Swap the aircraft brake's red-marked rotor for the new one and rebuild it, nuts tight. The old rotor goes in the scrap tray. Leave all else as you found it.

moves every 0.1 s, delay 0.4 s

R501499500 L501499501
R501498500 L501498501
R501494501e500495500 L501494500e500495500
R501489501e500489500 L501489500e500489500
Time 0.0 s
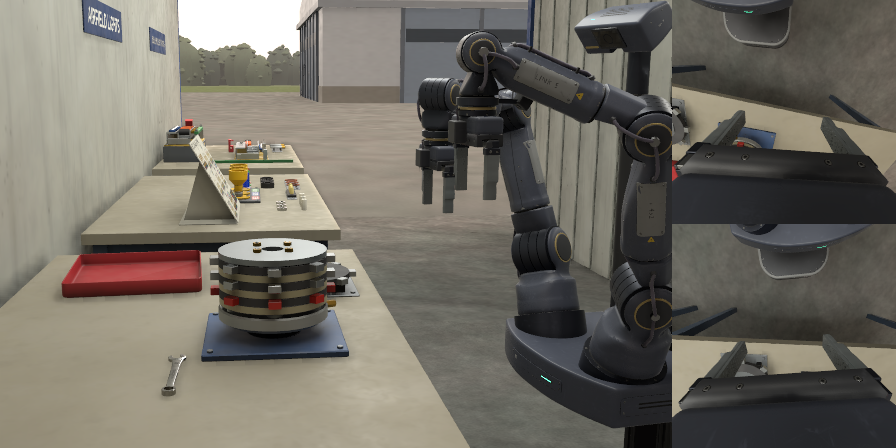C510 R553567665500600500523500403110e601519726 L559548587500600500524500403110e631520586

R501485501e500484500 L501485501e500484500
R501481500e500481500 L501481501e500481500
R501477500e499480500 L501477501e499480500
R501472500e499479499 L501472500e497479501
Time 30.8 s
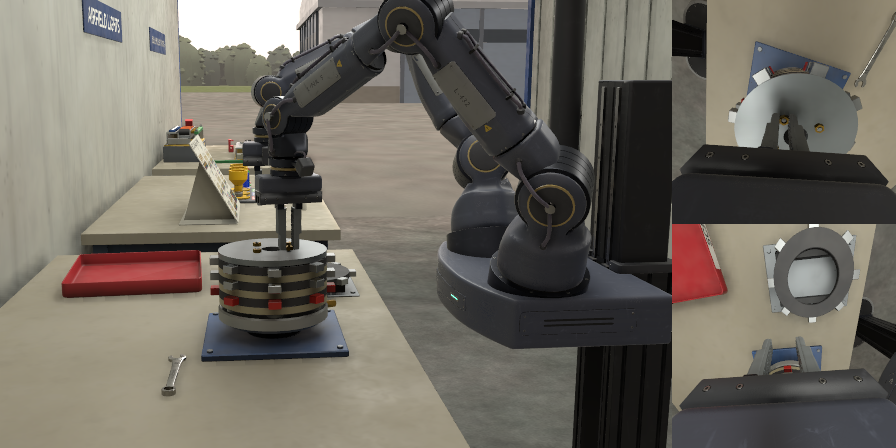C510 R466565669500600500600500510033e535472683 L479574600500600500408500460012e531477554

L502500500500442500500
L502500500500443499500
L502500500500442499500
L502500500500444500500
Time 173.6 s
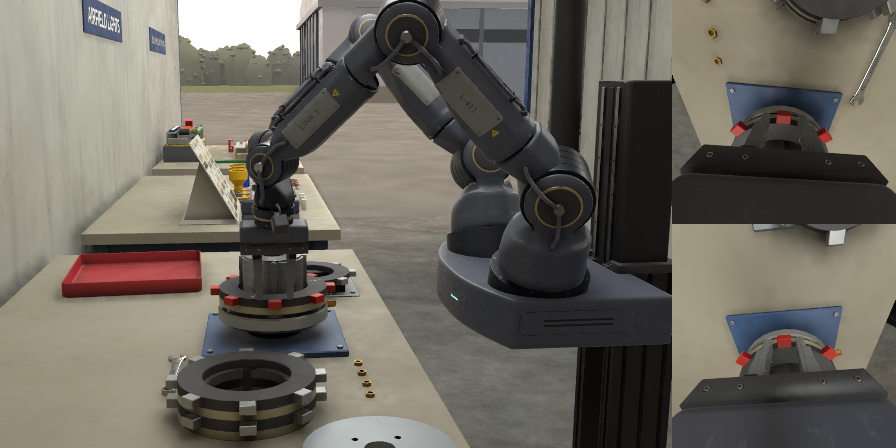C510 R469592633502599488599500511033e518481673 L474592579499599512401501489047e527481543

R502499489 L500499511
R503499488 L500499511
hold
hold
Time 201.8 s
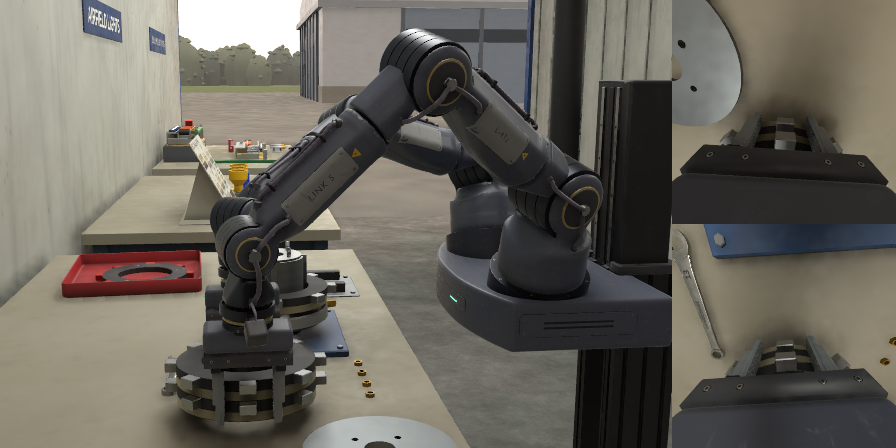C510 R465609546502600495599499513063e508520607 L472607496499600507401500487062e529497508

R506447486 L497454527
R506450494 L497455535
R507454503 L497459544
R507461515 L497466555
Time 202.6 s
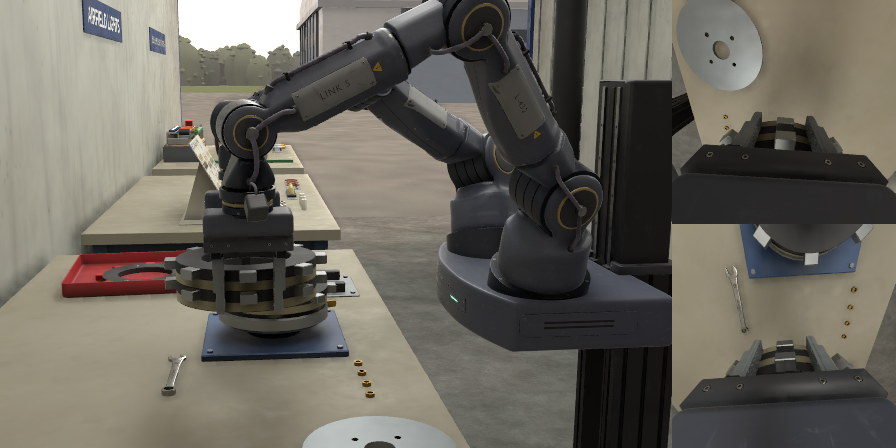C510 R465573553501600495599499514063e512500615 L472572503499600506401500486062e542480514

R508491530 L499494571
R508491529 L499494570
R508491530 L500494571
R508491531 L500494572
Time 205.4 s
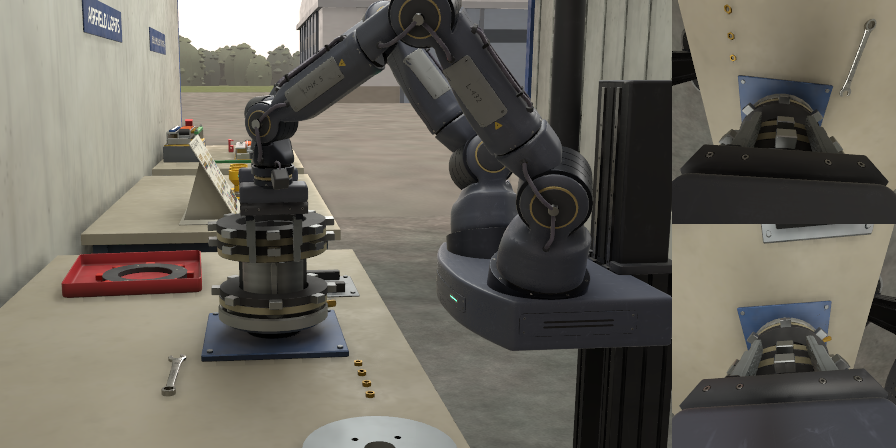C510 R468575631501600494599499512063e525475670 L474576581500600506401501488063e533475545

R504500479 L498497521
R504499479 L498497521
hold
hold
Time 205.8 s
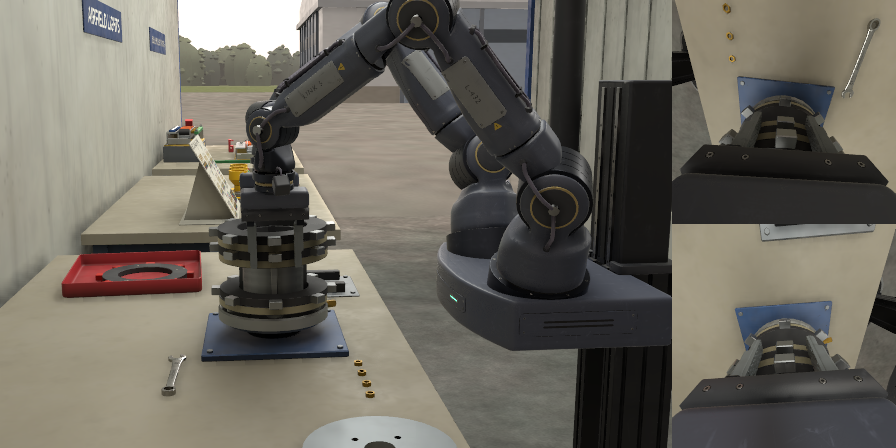C510 R469577631501600494599499512063e524476669 L475578581500600506401501488063e532476545

hold
R503496479 L497496520
R502496478 L496495519
R502496478
hold
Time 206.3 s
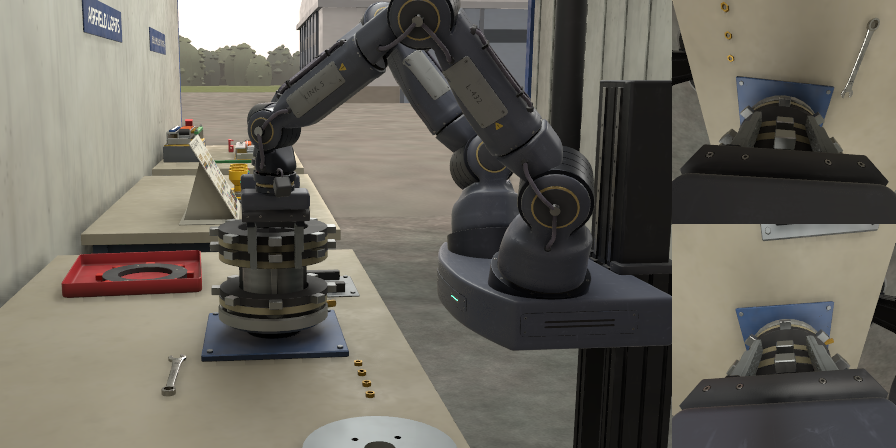C510 R469578631500600494599501512063e524476669 L475578581499600506401500488063e532476545

hold
R503497479 L497496520
R503503479 L497501520
R503506479 L497504520
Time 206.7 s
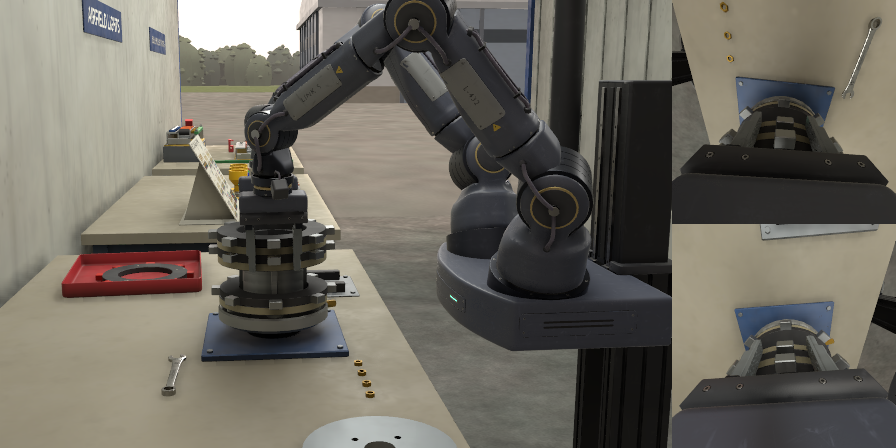C510 R468579631502600494599499512063e523477669 L474579581501600506401501488063e531477545

R503506478 L497504520
R503505478 L497504520
R503505478 L497504520
R503505478 L497503520
R503506478 L497503520
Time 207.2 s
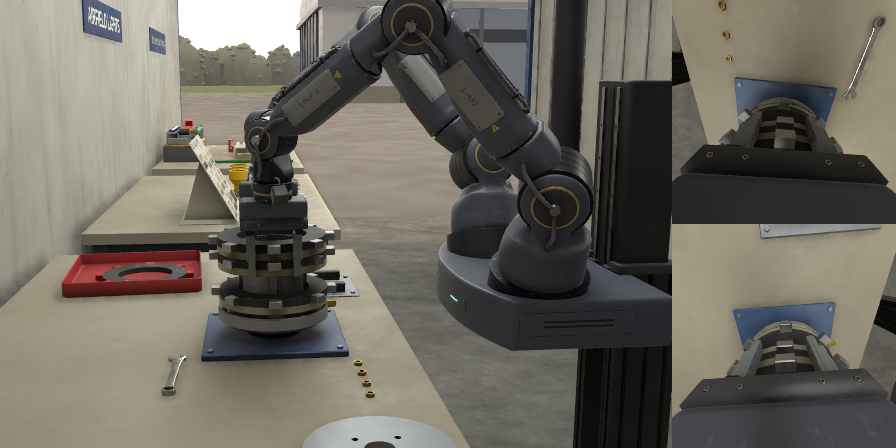C510 R468582631502600494599499512063e521478668 L474583581501600506401502488063e530478546

R503505478 L497503520
R503505478 L497504520
R503503478 L497502520
R503502478 L497500520
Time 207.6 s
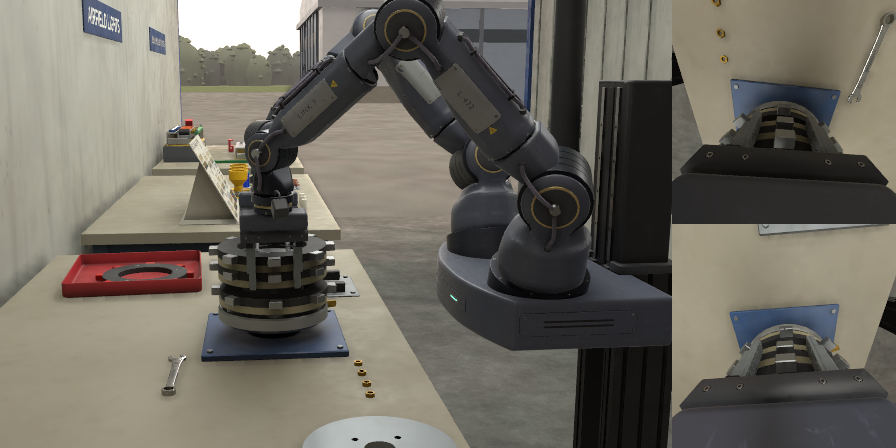C510 R468587631502600495599499512063e519480668 L474588581501600506401502488063e527480546

L498499520
R504499478
hold
hold
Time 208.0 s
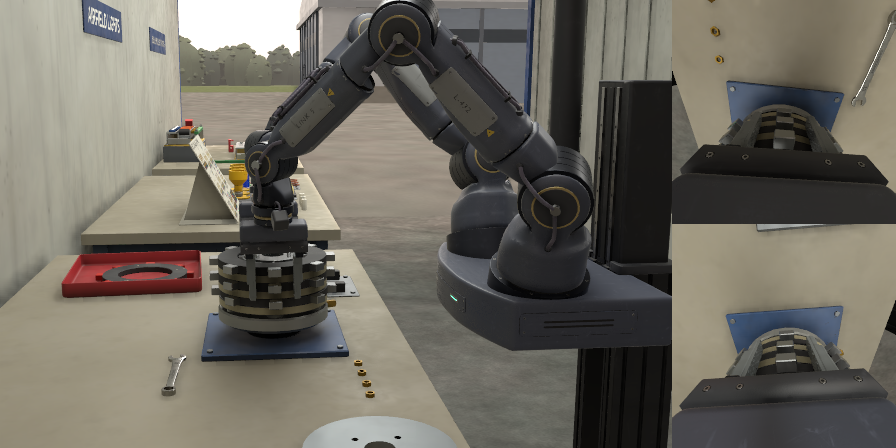C510 R468591631501600494599499512063e517481667 L474592581500600506401501488064e526481547

R503499483 L498498515
R502499488 L499498510
R502499493 L500498505
R501499498 L500498500
R501499503 L501498495
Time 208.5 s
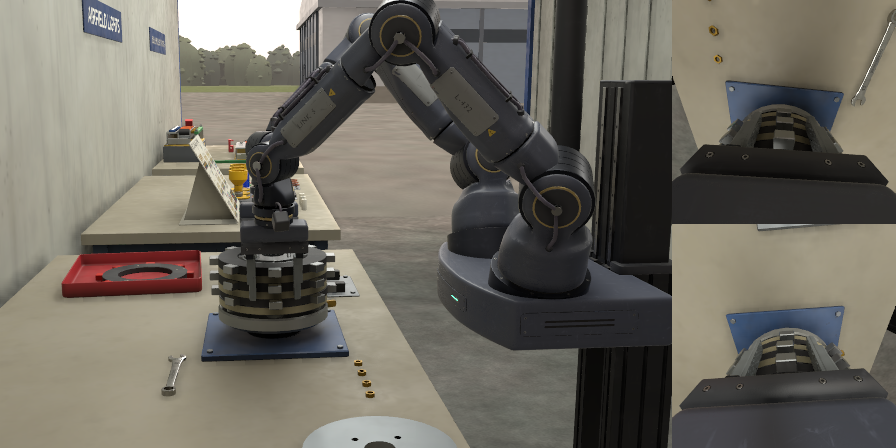C510 R468592631501600494599500512063e517481667 L474592581500600506401501488064e525482547

R500497506 L501496492
R501487505 L502488494
R501476502 L502477498
R502463499 L502463499
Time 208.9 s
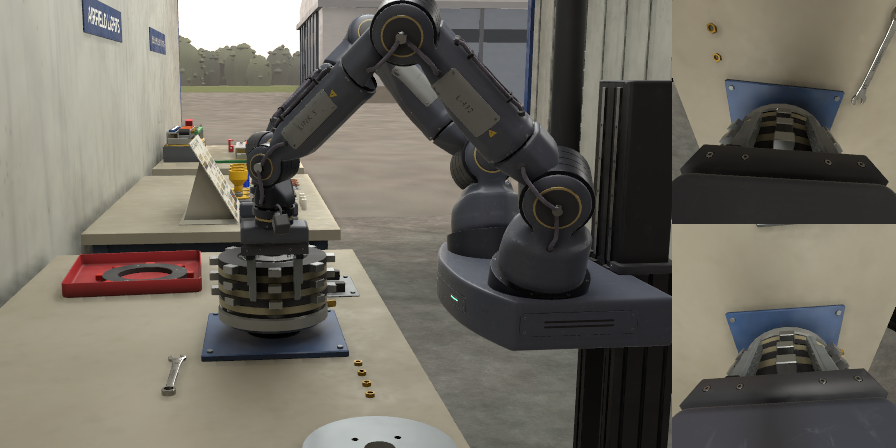C510 R468592631501600490599500512063e517482669 L474592580499599510401500488063e526482544

R503456495500500500484 L502456495500500500484
R507461482 L507461482
R512471468 L512471468
R516484458 L516485458
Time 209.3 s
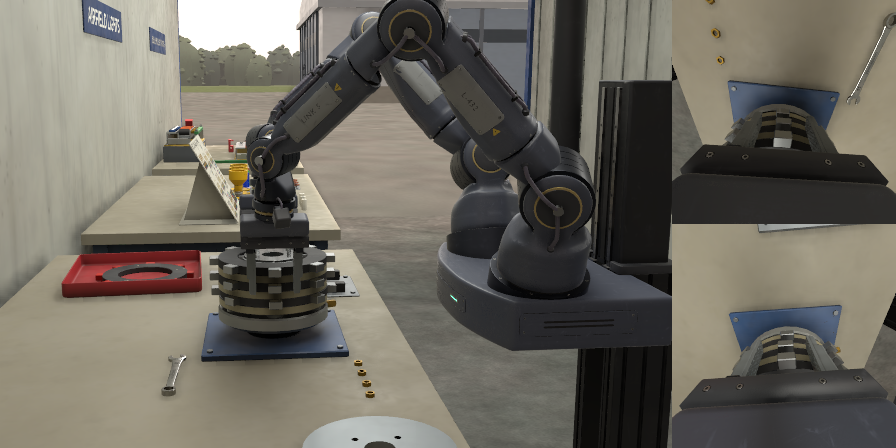C510 R468586633501599488599500512062e520480672 L474587578498599512401500488062e529479541

R518495454 L518495454
R519500452 L519499452
R519500453 L519500452
R519499452499501500500 L519500452
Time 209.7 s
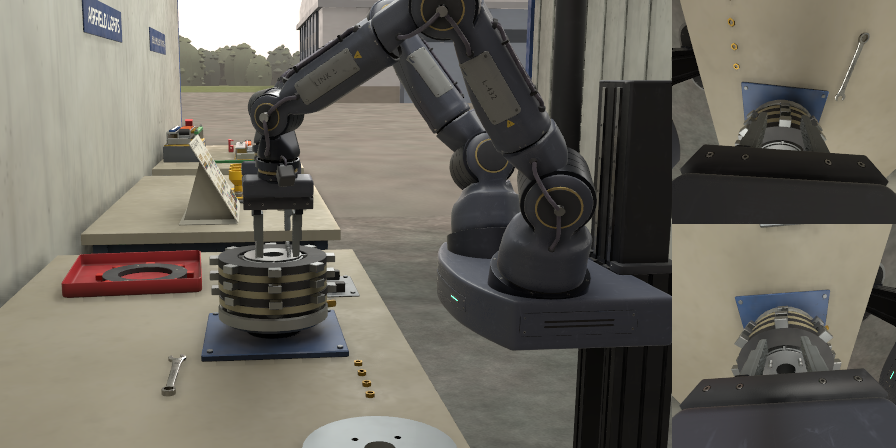C510 R471570625501599488599500512046e527474670 L477570571498599512401500488046e540472536

R519499452 L519499452
R519500452500500500500 L519499452
R519500452 L519499452
R519499453 L518500453
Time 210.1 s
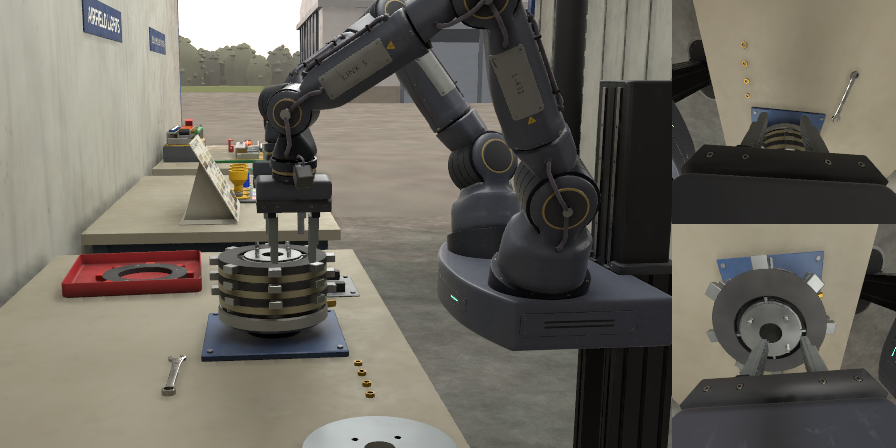C510 R478569604502599489599500512046e526473660 L485569550498599512401500488046e550469526

R519499454 L518499454499501500500
R519499453 L518499453
R518499454 L518499454
R519499452 L519499452
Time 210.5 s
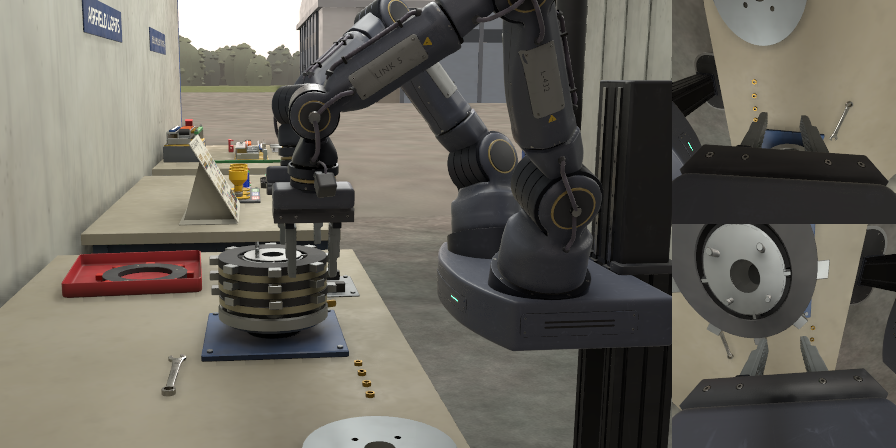C510 R486569582501599489599500511046e524474647 L493569528498599513401500488046e560468521

R519499453 L519499453
R518499454 L518499454500500500500
R518499454499501500500 L518499454
R519500454 L518499453
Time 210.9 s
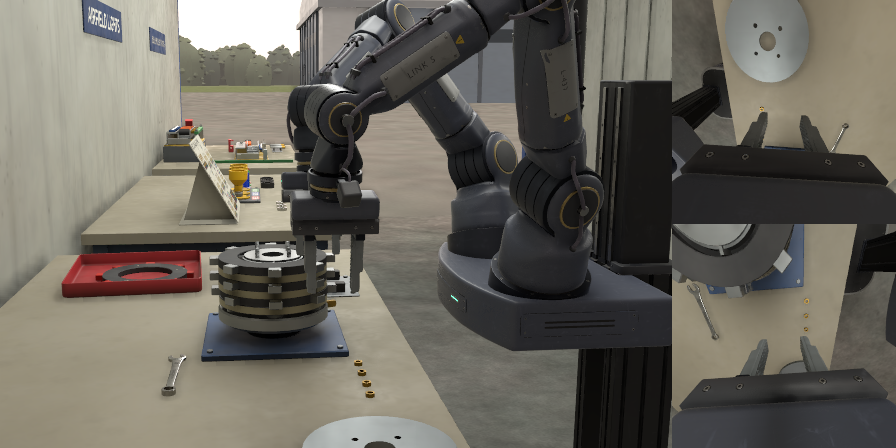C510 R494569561501599489599500512046e524478632 L500569507498599512401500489046e565468517

R519500455 L518500454
R519502454 L519502453
R517506456 L517506457
R512519469 L513518470
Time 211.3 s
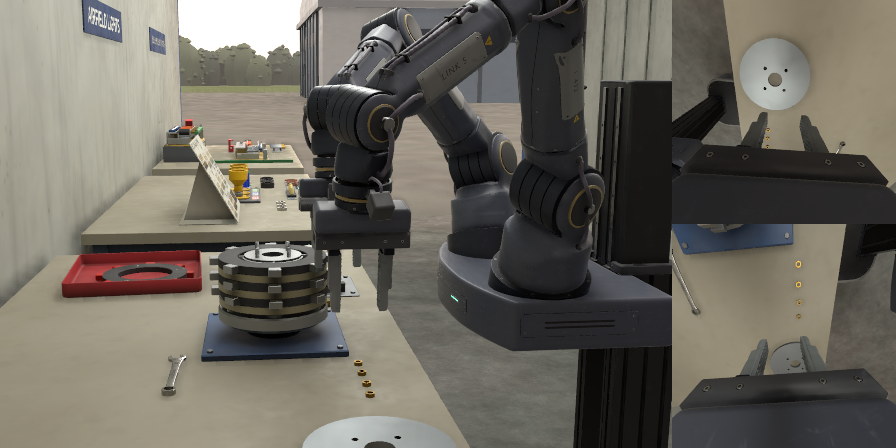C510 R502569540502599488599500511046e526484616 L508569485498599512401500489046e566470513

R508532482 L508531482
R504539493 L503539493
R501540499 L501540499
R500542502 L501542502e484518487
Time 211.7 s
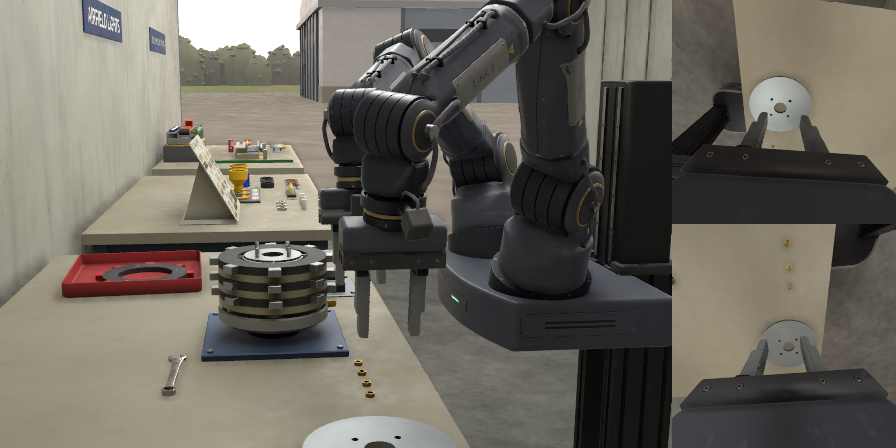C510 R509571519502599488599500511046e531494599 L515571464499599513401500489046e565475507

R501541502 L501541501
R501533501 L501533501
R501525501 L502525501
R501513501 L501512502
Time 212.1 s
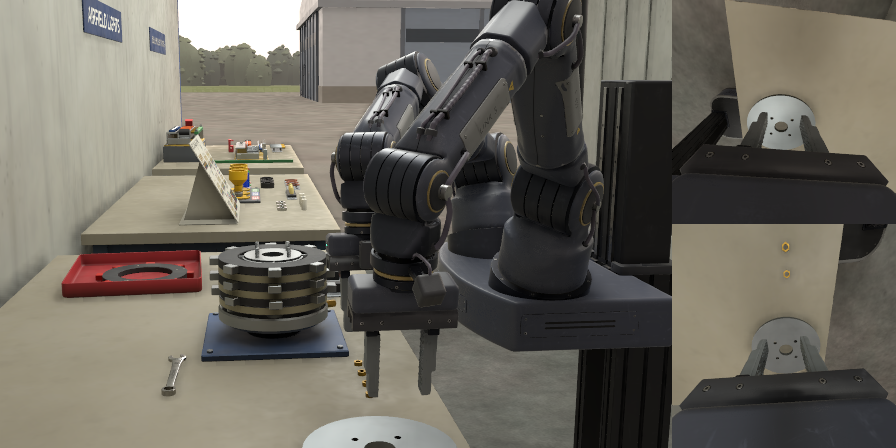C510 R511587514502599488599500511046e531504593 L517587459499599513401500489046e560482500

R501503502
hold
hold
hold
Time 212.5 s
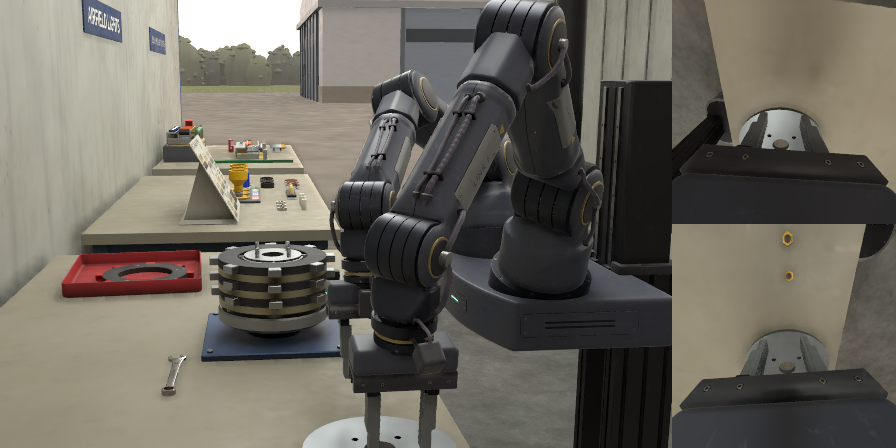C510 R511602514502599488599500511046e529511590 L517603459499599512401500489046e555489495

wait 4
R501508501500500500516 L500508501500501500516
R500517501 L500517501
R499522502 L500522501
R500522502 L500522502
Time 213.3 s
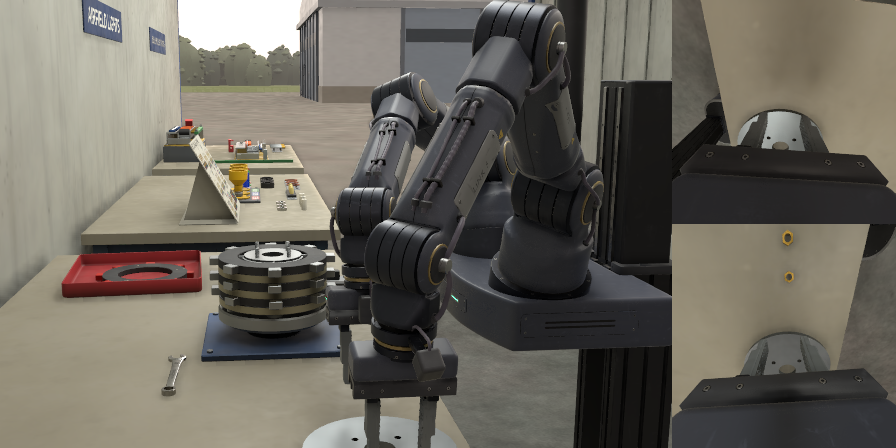C510 R511603514502599488599500511046e529511590 L517603460499599512401500489046e554489495

R501519501500500501500 L500518502
R501515501 L500514502
R501508496 L500507506
R502502491 L500502511
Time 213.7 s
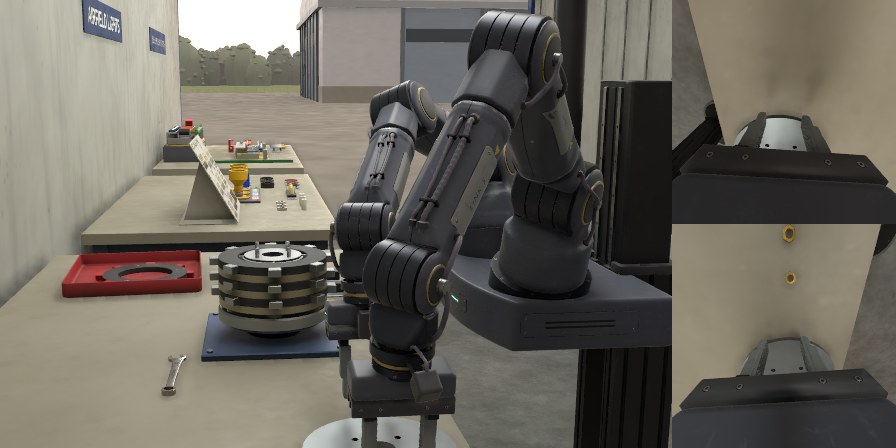C510 R511610514502599488599500511050e528515589 L517610459499599512401500490057e552493492

R503499489 L500499513
R503498489 L500498512
R503498489 L499499514
R503498489
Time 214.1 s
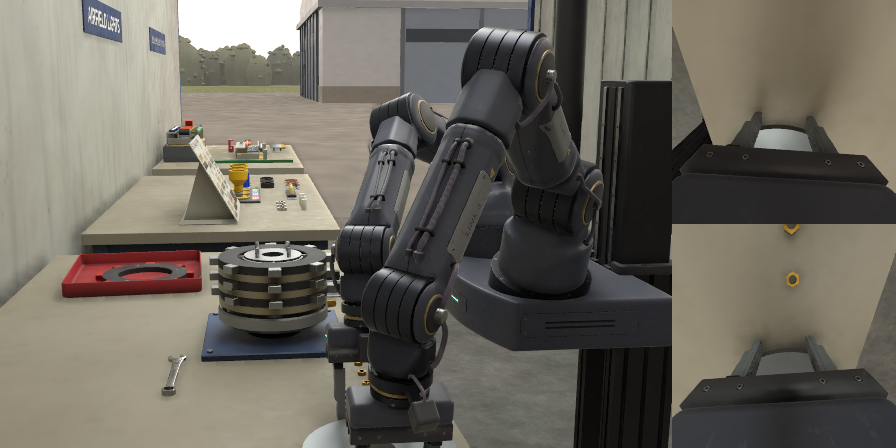C510 R511617513501599488599500511062e529520587 L517617461499599512401500490062e551497491

hold
L498499515
L498498515
R503492489 L498493515
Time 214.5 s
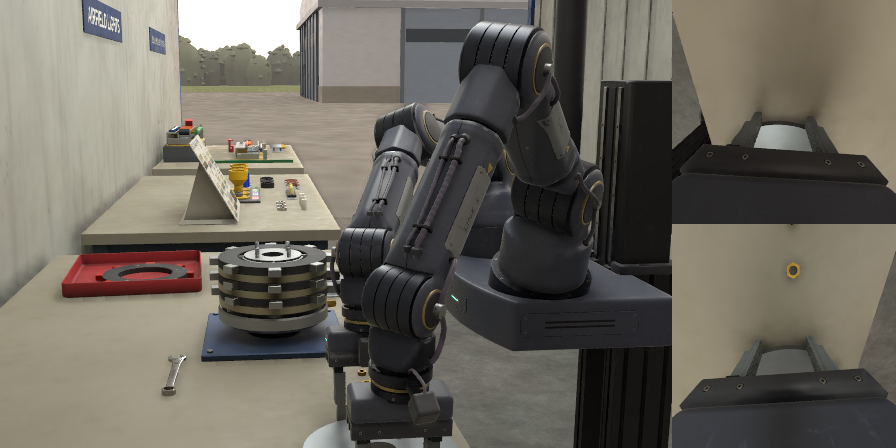C510 R511617512501600492599500511062e530523585 L517616461499600509401500489063e550495492

R503484489 L498486515
R503470489 L498475515
R503457490 L499464515
R503448490 L499455515
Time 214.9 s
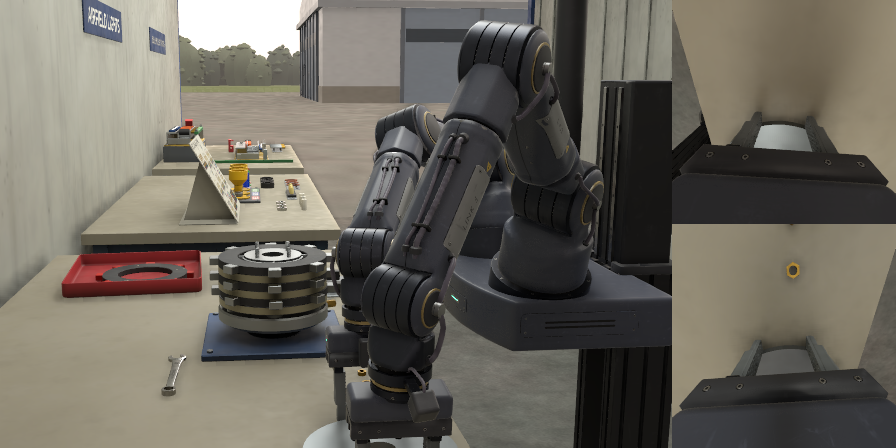C510 R511617512501600493599500511062e531524584 L517616461499600508401500489063e550495492

R503443489 L499451515
R503442490 L498450515
R502441492 L497449518
R499443500 L495450525
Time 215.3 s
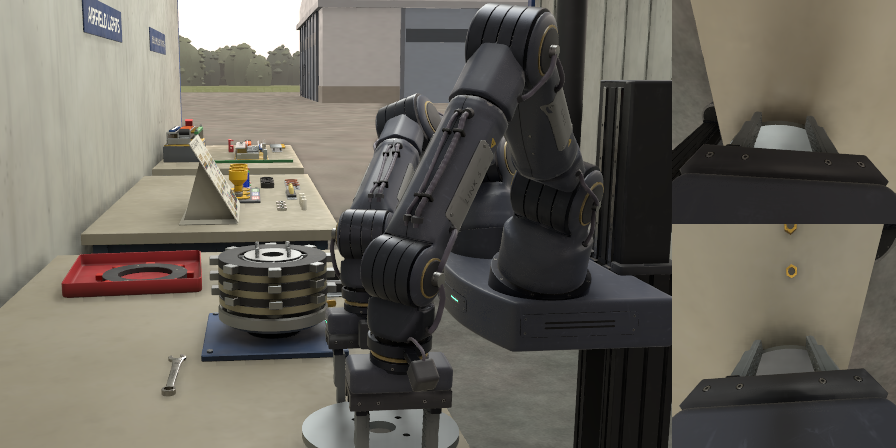C510 R511608512501600493599500511062e531518586 L517606462499600508401499489063e553489496

R497447509 L492454534
R493457519 L487464545
R489467528 L484473554
R487478534 L482484560
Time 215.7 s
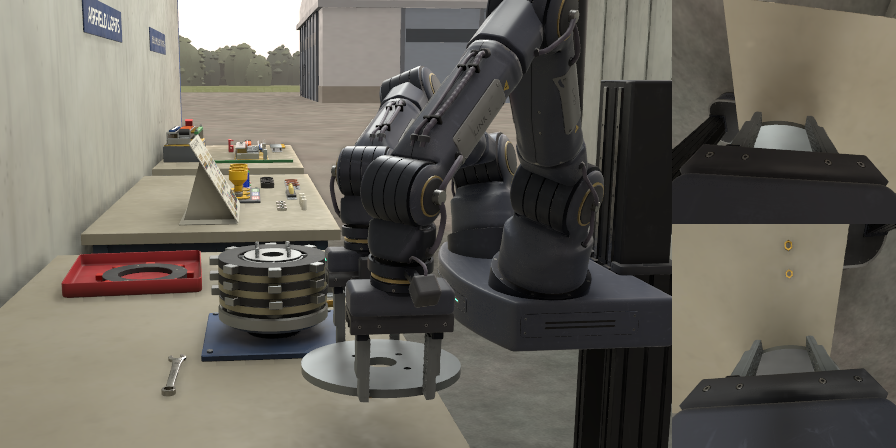C510 R511586512501600493599500511062e533507589 L516584462499600508401500489063e561478503

R487486537 L481492562
R487491538 L481497563
R487493538 L481499563
R487494538 L482499564
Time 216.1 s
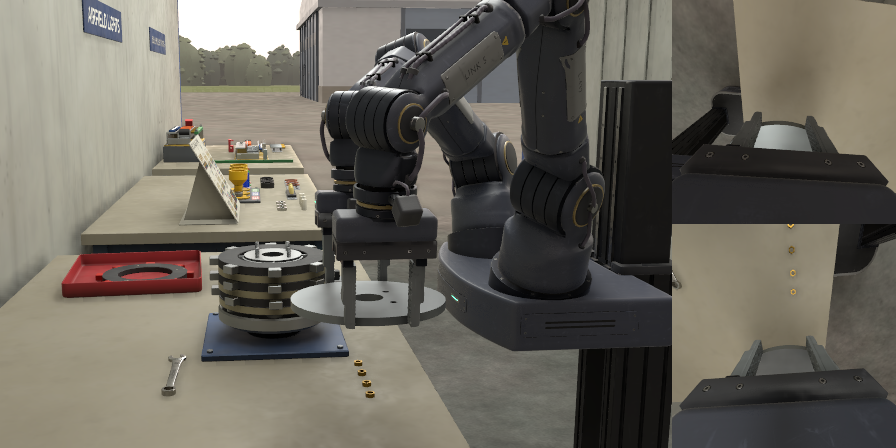C510 R506570525500600493599501511063e530493601 L512568474499600508401500489063e567470512

R487494538 L482498563
R487494537 L482498563
R487495538 L481499563
R487495538 L481499563
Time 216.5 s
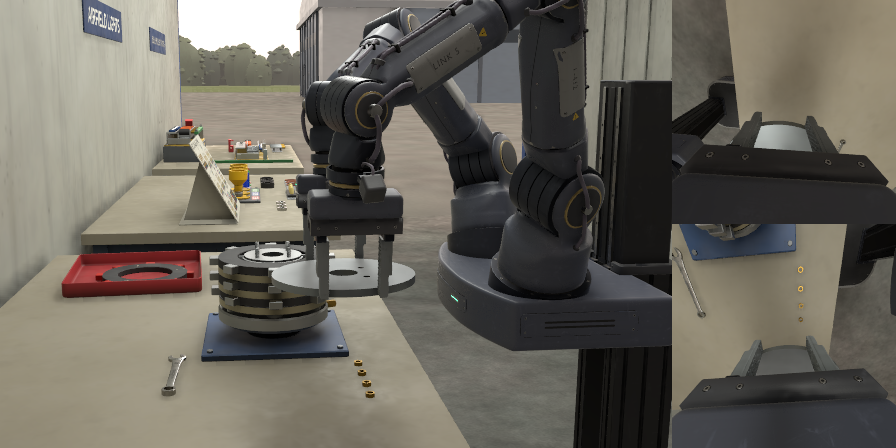C510 R499568546500600493599501511063e526482619 L504567495499600508401500489063e568468517

R486495538 L481497563e482500511
R487495537 L482497562
R486495538 L481497563
R486495537 L481497563
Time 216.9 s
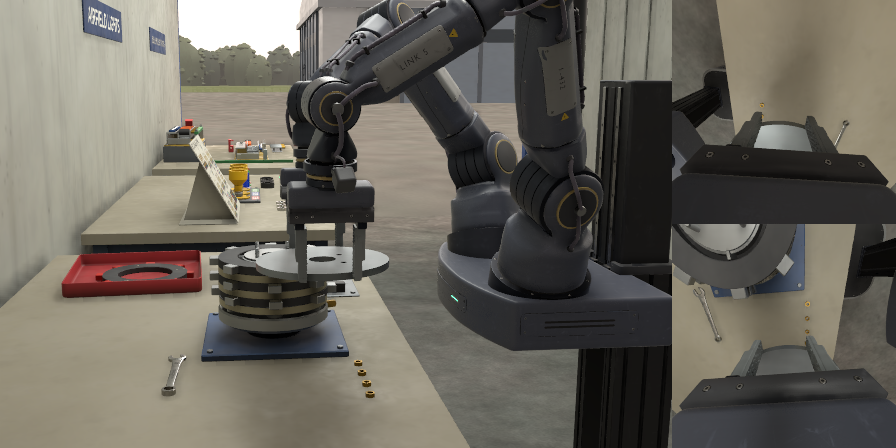C510 R491568567500600493599500511063e525476635 L497567517500600508401501489063e564467519

R486495537 L482497562
R487495537 L482497562
R486496538 L481497564
R486496538 L481497564
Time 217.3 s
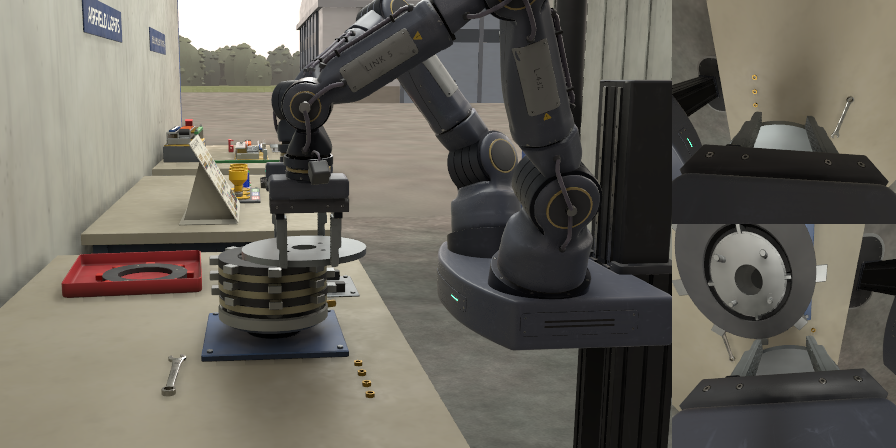C510 R484568589501600492599500511063e525473649 L489567538500600508401501489063e556467525

R486496536 L482496562
R488497532 L484497558
R491500525 L487499550
R495506510 L491505536
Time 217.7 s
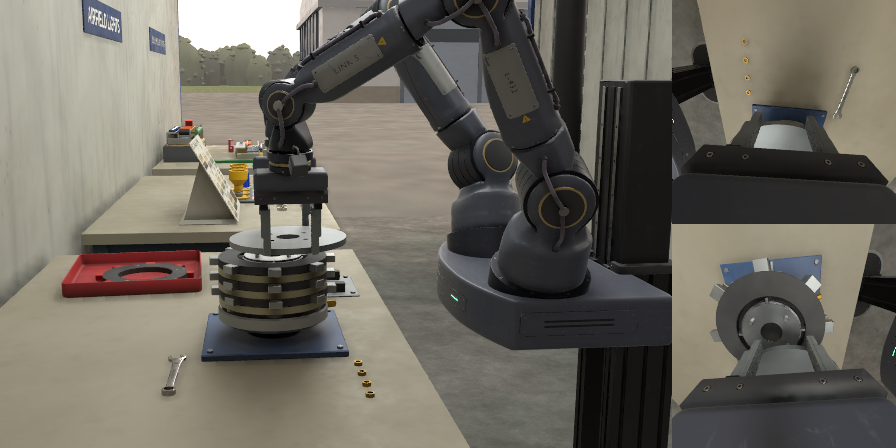C510 R476567610501600492599500511063e527472662 L482567559500600508401501489063e546470532

R500510497 L496509523
R503506489 L499505515
L500500513
R503497487
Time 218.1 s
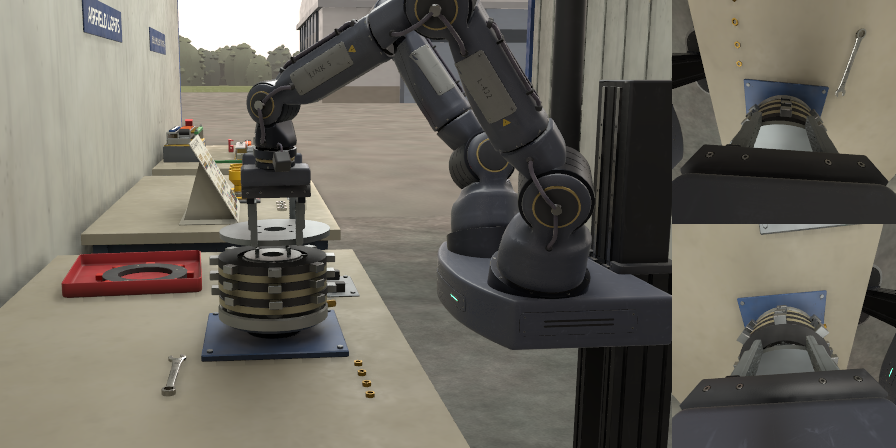C510 R470568629501600492599500511063e528473670 L475568578500600508401501490063e537473541

hold
hold
hold
R504497487
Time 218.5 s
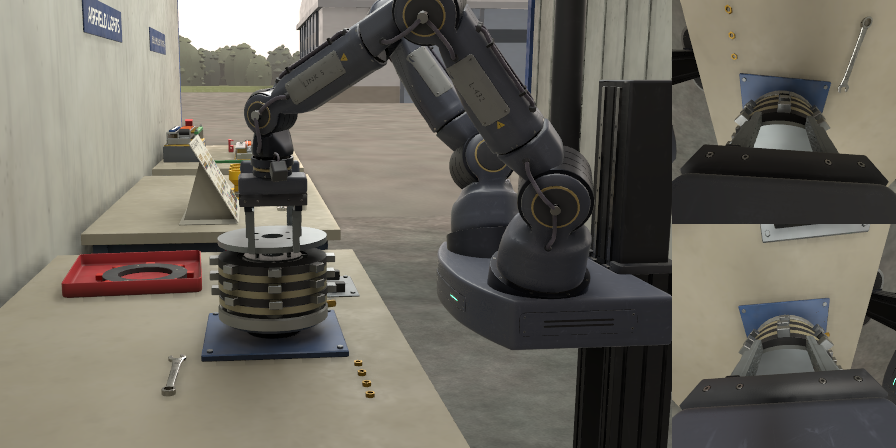C510 R469572631501600492599500511063e527474671 L474572581500600508401501490063e534474543

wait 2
R504499486 L500497512
R504501485 L501499511
R504502485 L501501511
R503502486 L500501512
hold
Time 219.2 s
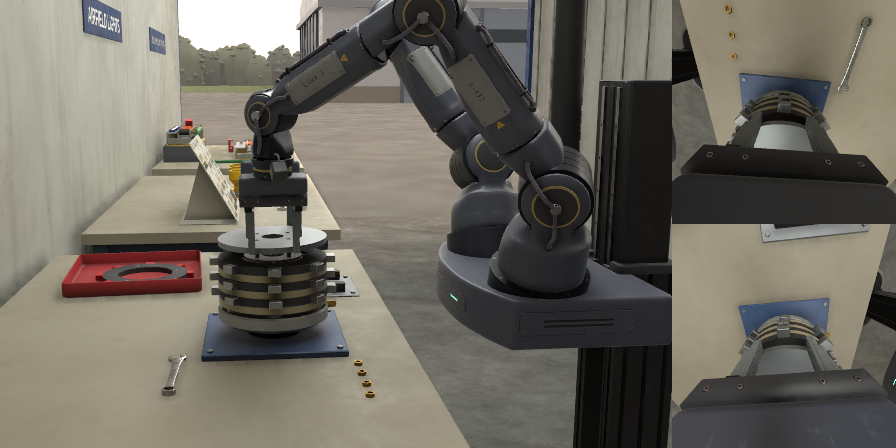C510 R469572631500600492599500511063e527474671 L474572581500600508401501490063e534475543

L500498512
hold
hold
R504500486 L500498512
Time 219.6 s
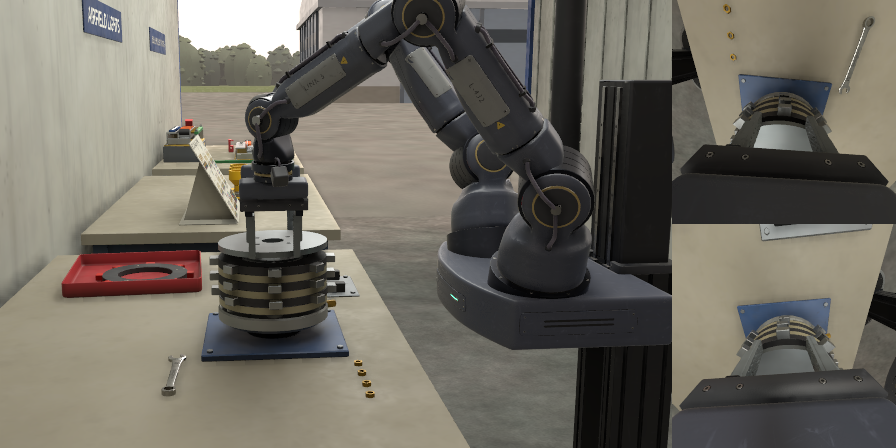C510 R469574631501600492599500511063e526474671 L474574580500600508401501490063e534475543

R504502486 L500501512
R503503486 L500503512
R503503486 L500503512
R503503486 L500502512
R503503486 L500502512
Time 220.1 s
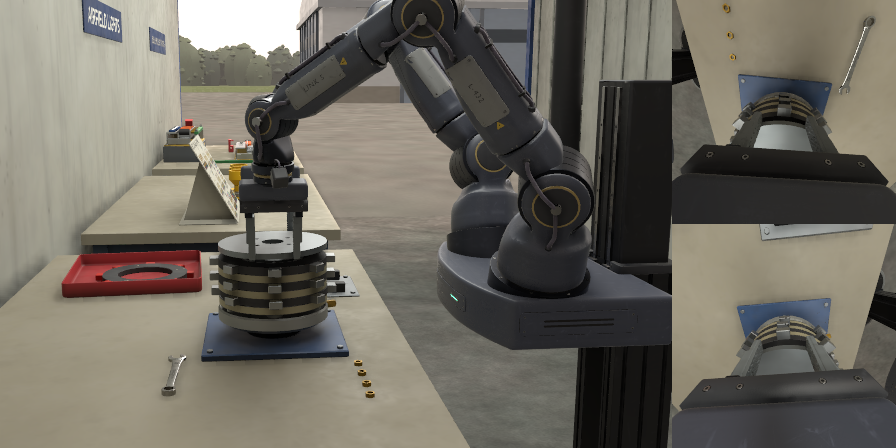C510 R469574631500600492599500511063e526474671 L474575580500600508401501490063e533475543

R503501486 L500500512
hold
hold
hold
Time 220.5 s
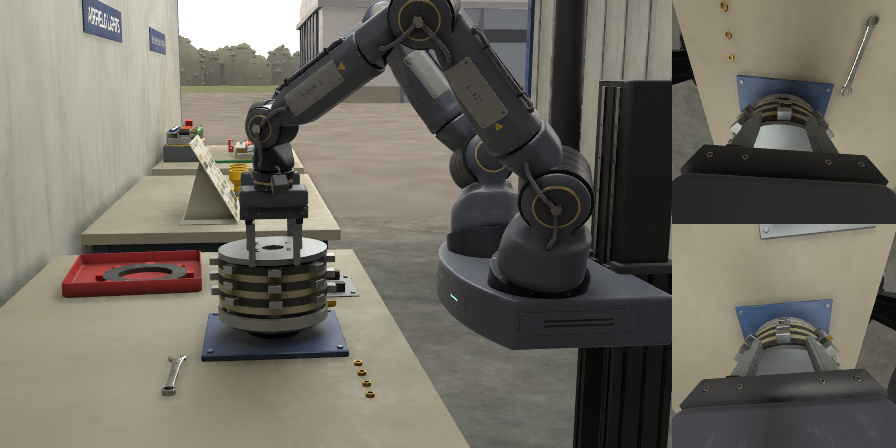C510 R469577631501600492599500511063e524475670 L474577580500600508401501490063e532476543

R503499492 L501499507
R503499497 L502499501
R502498502 L502499496
R501497506 L503498492501499500500
R501491506 L502495492497499499500
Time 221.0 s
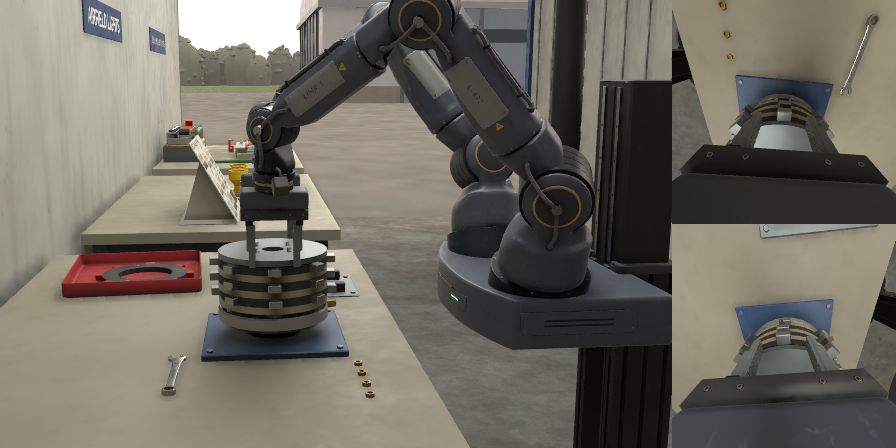C510 R469578631500600492599501511063e524476670 L474578580499600509401500490063e532476543

R501484504501500500500 L501491495493500499500
R501478505506500501500 L502485498492500499500
R500475509509500501500 L504480496493499499462
R499481522507500501500 L513484485496494500500
